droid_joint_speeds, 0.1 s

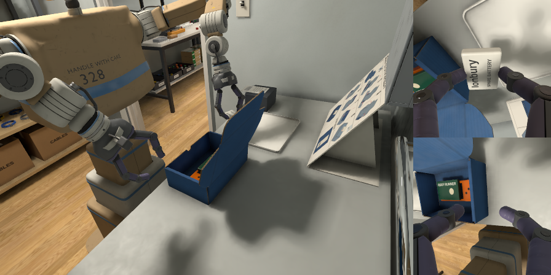R joints 104 53 -100 120 -54 0 -98, 423 -186 166, 30 46 -84, -15 -84 -51, 45, tips 0 -31 146, 0 30 146. L joints 111 36 -115 114 -60 -6 50, 433 215 113, 28 -13 -95, 45 89 1, 39, tips 0 28 146, 0 -27 146. Torso joints 461. Base. Camera 799 -482 525, -48 69 -54, 85 53 -8

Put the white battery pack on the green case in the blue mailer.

[0.04, 0.00, 0.02, 0.01, -0.03, 0.03, 0.03, 0.64, 0.000, 0.000, 0.000, 0.000, 0.000, 0.000, 0.11, -0.21, -0.08, -0.31, 0.35, 0.57, -1.48, 0.81, 0.000, 0.000, 0.000, 0.000, 0.000, 0.000, -0.014, 0.000, 0.000, 0.00]
